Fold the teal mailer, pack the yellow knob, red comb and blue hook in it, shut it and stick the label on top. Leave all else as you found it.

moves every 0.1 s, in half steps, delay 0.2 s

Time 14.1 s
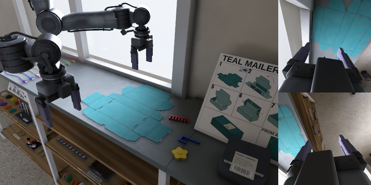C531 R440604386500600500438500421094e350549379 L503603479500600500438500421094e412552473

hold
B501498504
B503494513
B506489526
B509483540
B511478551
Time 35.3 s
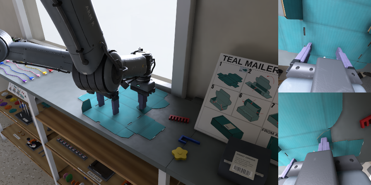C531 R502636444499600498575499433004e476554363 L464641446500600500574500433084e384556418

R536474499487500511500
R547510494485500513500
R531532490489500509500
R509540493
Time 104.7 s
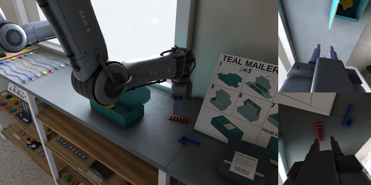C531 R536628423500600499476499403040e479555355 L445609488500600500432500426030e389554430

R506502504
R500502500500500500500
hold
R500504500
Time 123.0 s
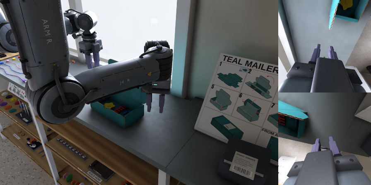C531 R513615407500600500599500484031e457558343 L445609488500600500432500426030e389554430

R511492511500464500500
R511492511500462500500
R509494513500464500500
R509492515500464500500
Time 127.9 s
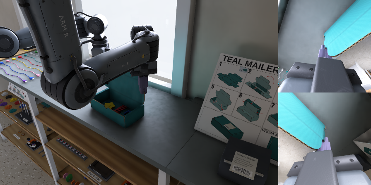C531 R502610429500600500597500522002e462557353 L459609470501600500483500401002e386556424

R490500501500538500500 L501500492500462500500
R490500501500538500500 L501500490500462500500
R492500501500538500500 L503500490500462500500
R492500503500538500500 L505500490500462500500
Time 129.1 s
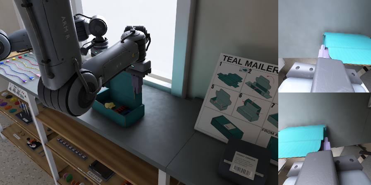C531 R497610431501600501578500437002e463558347 L460610464501600502567500426002e380557423

R485510489526504476500 L487512483524494476500
R485512491526500478500 L489512483524498478500
R487512491524500480500 L493512485522502480500
R487512491522498480500 L495512486520502479500
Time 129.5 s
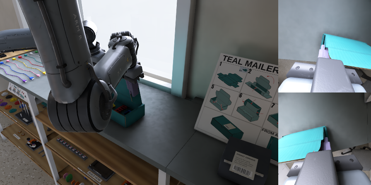C531 R494611428516597517570500429002e476556330 L458611461516597517575499434002e362557431

R486512493521498482500e619448517 L495514486519502481500
R488514495519498481500e587458537 L497514488519502481500e500462580
R488514495519498481500e558472553 L495514488519502481500e514474555
R490516493522498480500e530488558 L495516488522502480500e525484536
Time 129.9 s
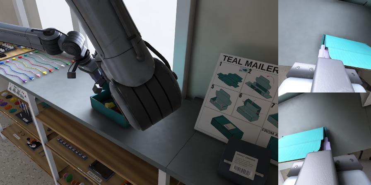C531 R491614426531589532570502429002e504545325 L456614459530589533575499434002e351548455

R492518493524498478500e500506556 L495518490524502478500
R492520495524500476500 L495520492524502478500
R494520496524500476500 L494520494524502478500
R494520498524500476500 L494520494524500478500
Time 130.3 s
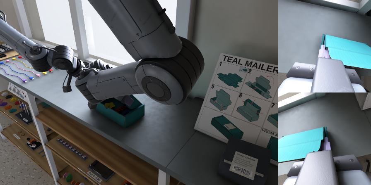C531 R489618424543577547571503429002e512542336 L454618457544577546575497434002e356544463

R496518498522500478500 L496518494523500482500e525520464
R498510500513500487500 L498510496513500489500
R500502502
L504500502500500500500
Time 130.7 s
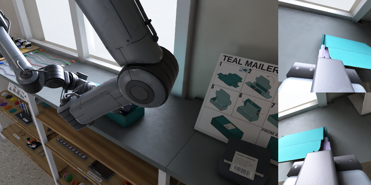C531 R488622423554561558571503430002e502548341 L453622455554561557574497433002e362548457

hold
hold
hold
L502500500500500500518
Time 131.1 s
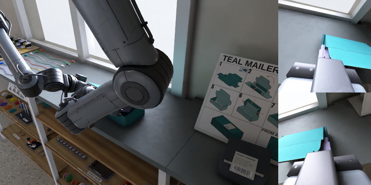C531 R488623422556557560571503430002e501548342 L453622455556557560574497433002e363549456

hold
hold
L500500498
hold
L489490489
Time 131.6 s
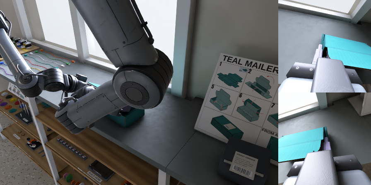C531 R488622423556557560572503430002e501549342 L453622455556557560574497433020e363549456

L472474472500500500509e471504486
L461458455500504504500e450510470
L460446449501506508520e439510457
L473444456503510514500e445508456
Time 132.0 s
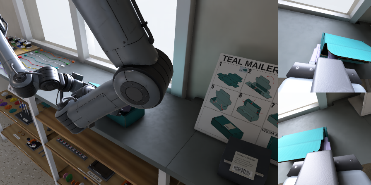C531 R488622423556557560572503430002e501549342 L449618451556558559574497433029e360549455

L488446467504516522522e461506459
L502452478504520528500e478508466
L508458481504520528508e495510465
L511466485506522527500e503510466
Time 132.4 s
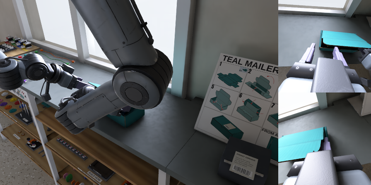C531 R488622423556557560571503430002e501549342 L444606442553564555566508426065e349551446

L515476491508524525500e504508470
L516484497510526525500e506508474
L518488499510526523500e508508475
L520492500508526523500e510508475
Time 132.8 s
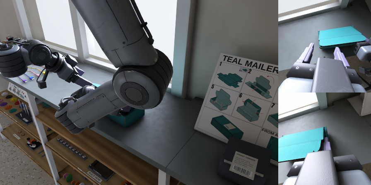C531 R488622423556557560571503430002e501549342 L447600439549572549549524416071e348553440

L520494502508528523500e512508475
L520494502510528521500e514508475
L518494501510528521500e520508473
L518494501510526523500e524508472
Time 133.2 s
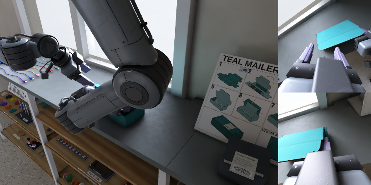C531 R488622423556557560571503430002e501549342 L451598439546577545529535411071e350554434

L520494504510526523500e528508470
L522498504508526521500e530508470
L521504508508524521500e530508472
L517510509507518515500e521504482
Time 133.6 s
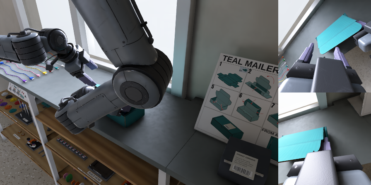C531 R488622423556557560571503430002e501548342 L456597440541581542500546411071e355556428

L513518509
L504522504
L498518498500500500500
L496512496
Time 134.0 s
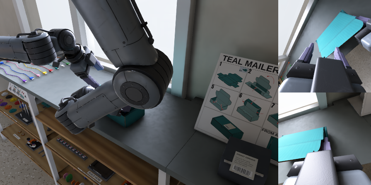C531 R488622423556557560571503430002e501549342 L459600442539583541487549414071e359557424

hold
hold
R500500500500500500518
hold
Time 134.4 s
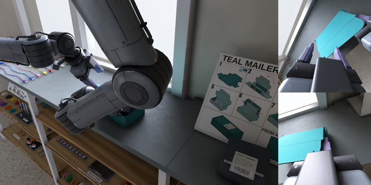C531 R488623423557557560571502430002e501549342 L459602441539583540487548413071e358557424

hold
hold
hold
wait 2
R489490489e490506479
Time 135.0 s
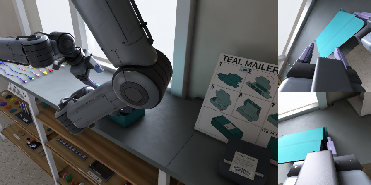C531 R488623423556557560571503430020e501549342 L459602441539583540487548413071e358557424

R474474474500500500504e477512456
R477470456e478508440
R500474450500500500518e491496431
R532482450496498502500e516480425
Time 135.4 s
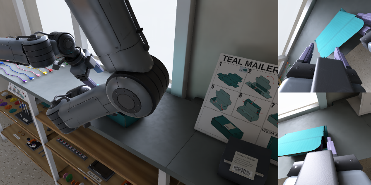C531 R484619419556557560572503430020e498550337 L459602441539583540487548413071e358557424

R559490460490494503516e540464427
R565494483482490505500e558456448
R556494508473484508515e568454479
R544492525469482510500
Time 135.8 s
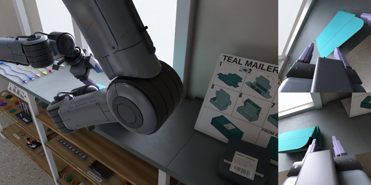C531 R491616410554560558573501431052e501546321 L458602441539583540487548413071e358557424

R542490527469484510500
R538490527469484510513
R532492525471484510500e512480479
R530494524473484508510e478508476
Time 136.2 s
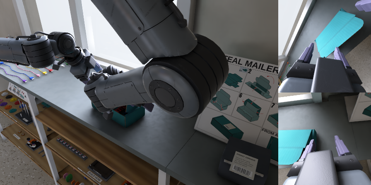C531 R503614414542577548581491443073e515536319 L459602441539583540487548413071e358557424

R524500526473482508500e453534488
R525500534473480510504e433556511
R523506540473476510500e429562543
R517510545473474508500e438556572
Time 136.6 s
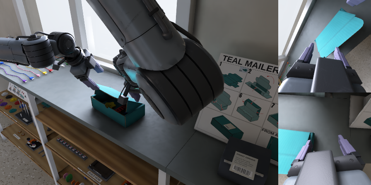C531 R509613420532588536589486456094e512537316 L459602441539583540487548413071e358557424

R510514553475472508500e455542593
R504518556477470508500
R502520558479468508500
R499522560479468508500
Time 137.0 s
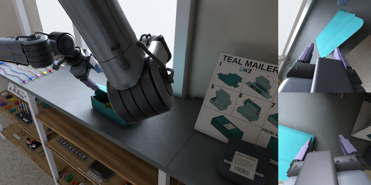C531 R513615431520595524596486477094e500548330 L459602441539583540487548413071e358557424

R497524562479468508500
R489528563479470508500
R479536563481472507500
R467546564485472507500
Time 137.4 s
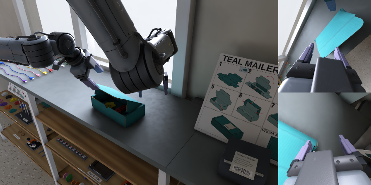C531 R513621444509599512600491503094e498549354 L459602441539583541487548413071e358557424

R459554559489476507500
R456554553492480505500
R457544535494486504500
R460532521498492502500
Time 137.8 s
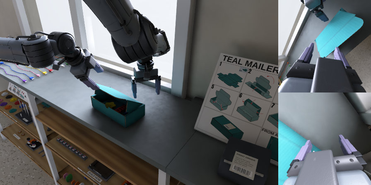C531 R505631458502600502597498523094e497541378 L459602441539583541487548413071e358557424

R463522507
R468514502
R480508498
R488506497
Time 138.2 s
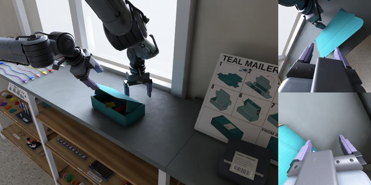C531 R496637462500600501596500529093e491537389 L459602441539583540487548413071e358557424

hold
R494504496
hold
L502504504506500496500
L504508506511500491500
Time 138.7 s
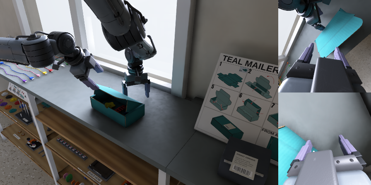C531 R495638463500600501596499529093e490537389 L458602441539583540487548413071e358557424

R496504496498500500500 L505514508509498493500
L507518511504498498500
L511522515498498504500
L511528519493498508500
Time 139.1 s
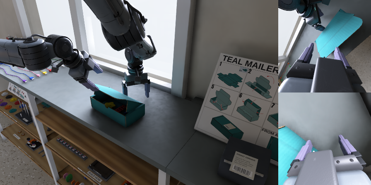C531 R495638463500600500596500529092e490537389 L458603441542581542488551415072e355557424

L514530523491498509500
L518532527491496511500
L516530525489496513500
L509530515487498517500
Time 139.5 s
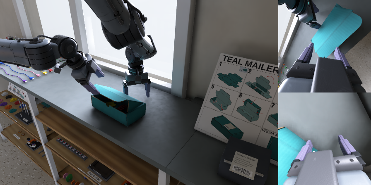C531 R496638464501600501596499528091e490536390 L459607441536586535484543411073e357557424

L505530508483498519500
L505532508480498521500
L507532509480498521500
L509530513480498521500
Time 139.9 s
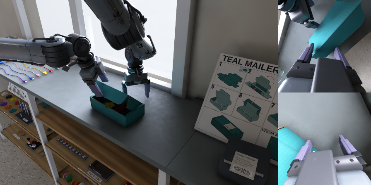C531 R495638463500600500596500528093e489537390 L461613444524594524480529407071e364557422

L511524513483500517500
L511518513487500511500
L505514508494498506500
L502514504
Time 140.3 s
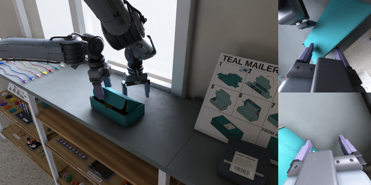C531 R495638463500600500596500528093e489537390 L463619446510599510477512404072e374557419

L498516500500498498500
L496518498
L494518496
L492516493498498502500
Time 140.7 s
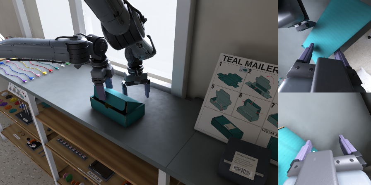C531 R495638463500600500596500528093e489537390 L464621446507599508477509403072e377557418

L492514495496498502500
hold
L496506498
hold
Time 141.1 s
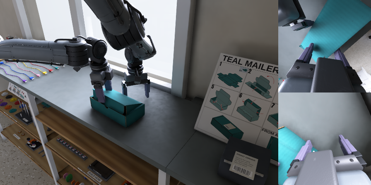C531 R495638463500600500596500529093e489537389 L463623446507599508476510403073e376557418

hold
hold
L494512496496498502500
L492518493
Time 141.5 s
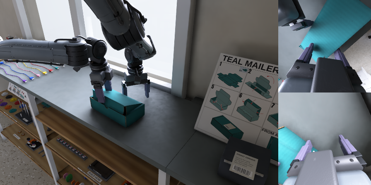C531 R495638463500600500596500529093e489537389 L463623445507599508476509403073e376557417

L490520493494498504500
L492518495492498505500
R498502496 L494516496489496507500
L494516496487496509500
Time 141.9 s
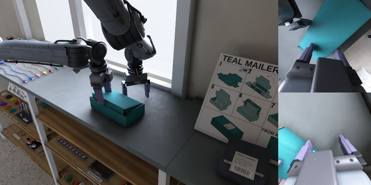C531 R495638463500600500596500529093e489537389 L462625445506600507476509403073e376557416

L494516498
L496516498
hold
R502498496500500500493 L494508498496498502494
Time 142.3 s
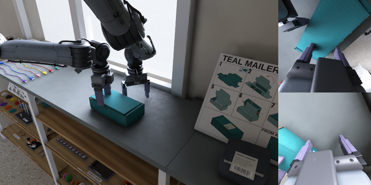C531 R495638463500600500596500529093e489537389 L462627444501600502476502403072e379557416

R523486484500498500500 L494490498
R547474467500496500492 L496470498498498502492
R562464455502494498500 L510460499498490500500
R566458447504492496500 L516464499500480500492
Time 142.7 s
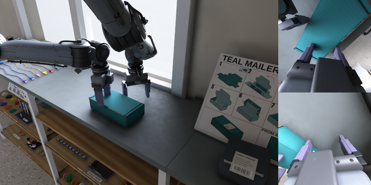C531 R497637461500600500596500529094e491538387 L461627444500600500477500403070e379557416

R561458432504492494492 L518476497500470500500
R556460424507490492500 L522486500500466500492
R554460420509490491492 L526490498500464500500
R551460416511490489500 L526490498500464500494
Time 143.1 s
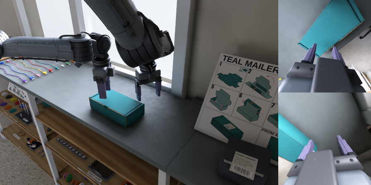C531 R510628449503600503594496534077e501543371 L464619444501600500491500400055e381557420

R537462411511490489492 L524492498500464500500
R521466405511490487500 L524492500500464500494
R509470402513492485492 L524490500500464500500
R499474408513492485500 L522492500500466500500
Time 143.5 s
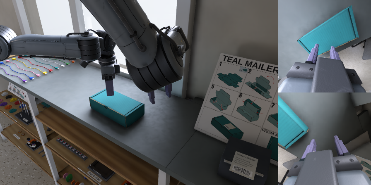C531 R520619430511599511590485541061e507545346 L469617443501600500518500402041e387555421

R494484443509494491492 L514496497498480500500
R497496482 L506498500500494500500e496502504
R498500504500500500492 Le483506507
L498500502500500500495
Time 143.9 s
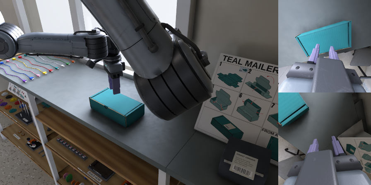C531 R521613412520596520585473544045e512539320 L474615443501600500540499408035e393554421

R500494472504498496493 L506498498498490500500e494502502
R501484432511494489500 L518494499500476500500
R499482430509494489500 L516494497500476500500
R499490466 Le502500500
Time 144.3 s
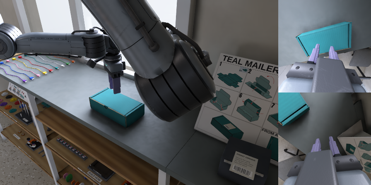C531 R521613411521595522585471544030e512538317 L474615444500600500543500410035e391554422

L500500504
R498502502 Le486504501
R503498486502498498495 L504500496500496500495
R512492453507494492500 L512496499500482500500
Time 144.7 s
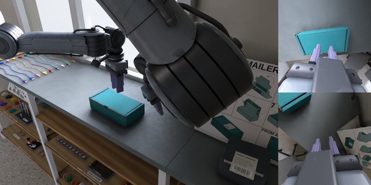C531 R520610402526593526582465545030e516530306 L476614444500600500553500415030e392554423

R518488427509492487500 L520492500500474500500
R514490445507494490500 L514494497500482500500e504498500
R503496482 Le492502501
R500498500502498500500 L496500506500498500495
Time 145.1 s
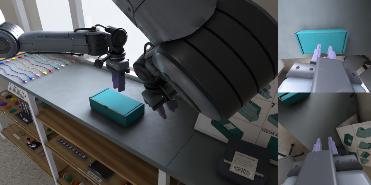C531 R522609393529591530578459547025e519519297 L479614443500600500562500421025e393554423

R519498465504494494500 L508498499500488500500
R540496427509490487500 L518496495500478500500
R553498410511486483500 L514496497500482498500
R561498412511484481500
